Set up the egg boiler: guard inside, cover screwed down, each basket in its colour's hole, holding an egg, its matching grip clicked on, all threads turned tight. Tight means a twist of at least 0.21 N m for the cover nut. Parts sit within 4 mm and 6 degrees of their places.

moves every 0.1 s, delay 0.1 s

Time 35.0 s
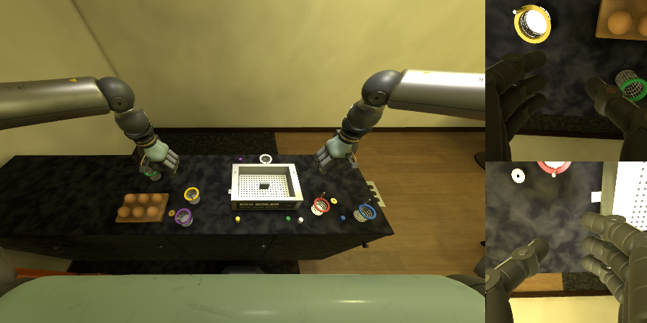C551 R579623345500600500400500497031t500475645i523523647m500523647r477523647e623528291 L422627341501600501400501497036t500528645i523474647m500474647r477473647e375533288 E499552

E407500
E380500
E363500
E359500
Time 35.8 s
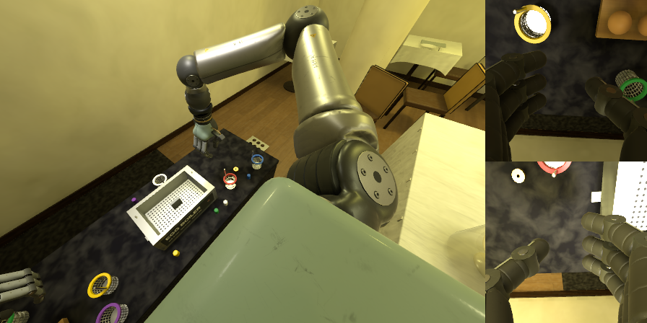C551 R452623361500600501446500416031t500475645i523523647m500523647r477523647e521528367 L367627229500600501446501416036t500528645i523474647m500474647r477473647e383533161 E443552

hold
hold
hold
hold
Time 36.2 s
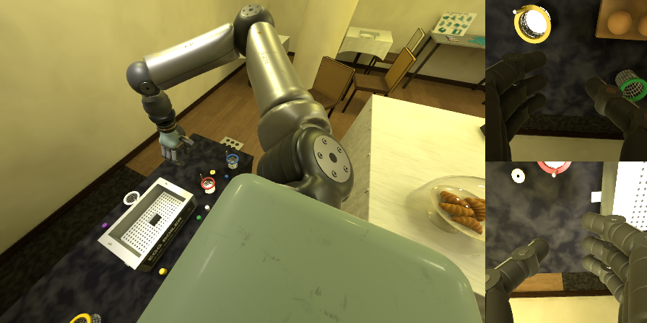C551 R438623355500600501455500411031t500475645i523523647m500523647r477523647e506528368 L368627215500600501455501411036t500528645i523474647m500474647r477473647e391533149 E437552

hold
hold
hold
hold
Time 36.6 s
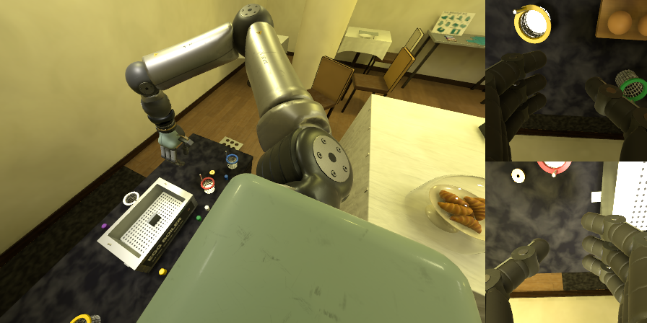C551 R438623355500600501455500411031t500475645i523523647m500523647r477523647e506528368 L368627215500600501455501411036t500528645i523474647m500474647r477473647e392533148 E437552

hold
B500497500
B500492500
B500486500
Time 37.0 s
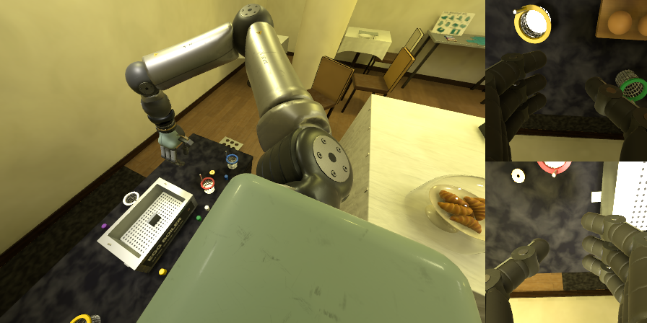C551 R438623355500600501455501411031t500475645i523523647m500523647r477523647e506528370 L368627215500600501455501411036t500528645i523474647m500474647r477473647e392533150 E437552

B499481500
B499476500
B500472500
R502501501 B500468500
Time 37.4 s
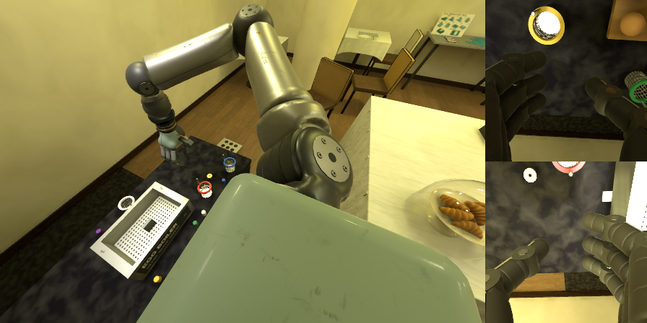C551 R438623355500600501455501411031t500475645i523523647m500523647r477523647e507528371 L368627215500600501455501411036t500528645i523474647m500474647r477473647e393533151 E437552

B499464500
B499459500
B500455501
B500451501
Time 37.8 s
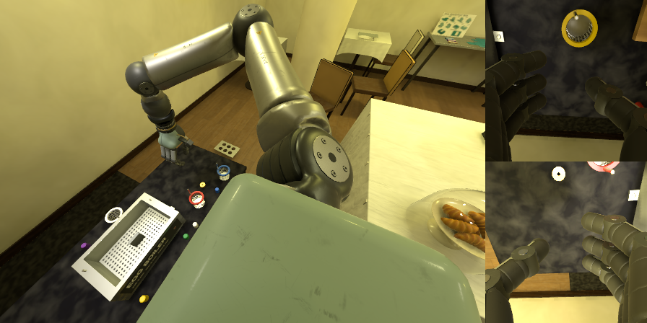C551 R438623355500600501455501411031t500475645i523523647m500523647r477523647e507528371 L368627215500600501455501411036t500528645i523474647m500474647r477473647e393533151 E437552

B499447500
B499444500
B499442500
B499439500
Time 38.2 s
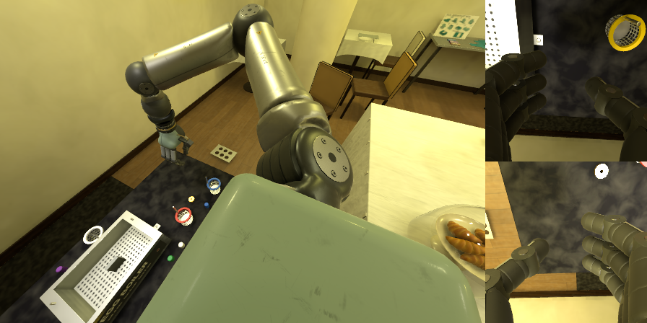C551 R438623355500600501455501411031t500475645i523523647m500523647r477523647e507528371 L368627215500600501455501411036t500528645i523474647m500474647r477473647e393533151 E437552

B499436500
B499434501
B499434501
L501500500 B499431500
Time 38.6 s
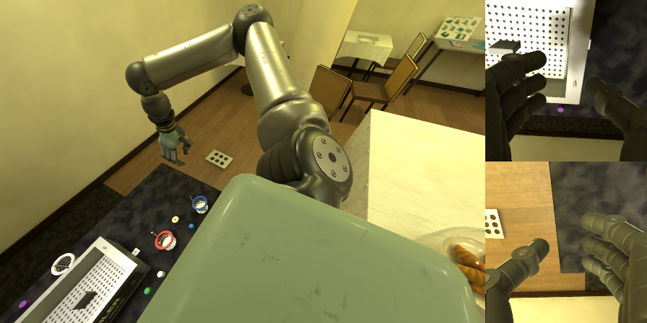C551 R438623355500600501455501411031t500475645i523523647m500523647r477523647e507528372 L368627215500600501455501411036t500528645i523474647m500474647r477473647e393533152 E437552

B499430500
B498429500
B499431500
B499430501
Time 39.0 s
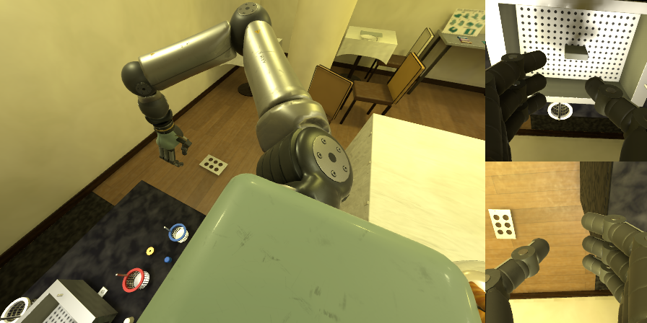C552 R435623350500600500455499411031t500475645i523523647m500523647r477523647e501526363 L365625210499600500455500411036t500528645i523474647m500474647r477473647e391533142 E437552

B499431501
B499431500
R503502503499500500500 B499431500
B499434500
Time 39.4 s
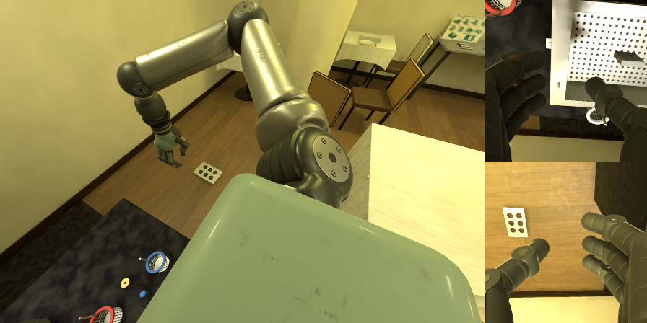C552 R436622351500600501455501410031t500475645i523523647m500523647r477523647e503526367 L366626211500600501455501411036t500528645i523474647m500474647r477473647e392533145 E437552

B499435500
B499438500
B499442501
B499446501
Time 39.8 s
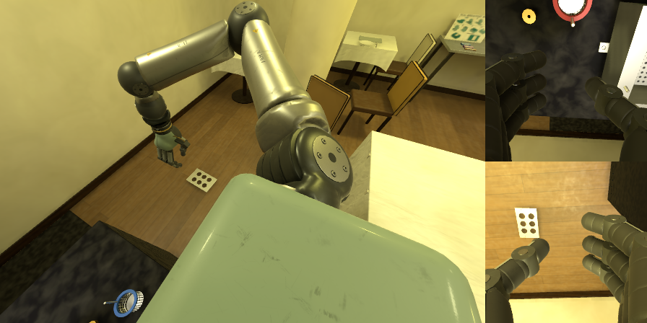C551 R436622352500600501456501410031t500475645i523523647m500523647r477523647e504526369 L366627212500600501455501411036t500528645i523474647m500474647r477473647e393532148 E437552

B499449500
B499450500
B499453500
L501500497500500500500 B499456500
